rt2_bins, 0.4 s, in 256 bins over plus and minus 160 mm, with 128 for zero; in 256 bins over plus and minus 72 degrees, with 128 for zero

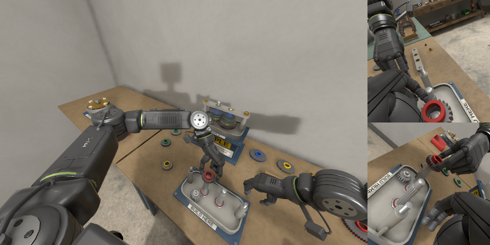R 379 -120 132, 1 0 -100, 34 94 0, 30, tips 13 18 105, 20 61 105, 6 61 105, -9 34 55, -18 33 49. L 379 37 158, -38 6 -92, 16 99 0, 25, tips 13 -13 105, 13 -62 105, 5 -38 53, -8 -36 47, -18 -35 43. Base. Camera 134 33 577, 72 31 -62, 39 -92 0

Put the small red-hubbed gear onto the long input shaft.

0 128 128 128 128 128 128 159 128 128 128 128 128 128 128 128 128 128 128 128 128 128 128 129 127 108 128 128 128 225 128 128 128 128 128 128 128 128 128 128 128 128 128 128 128 128 128 128
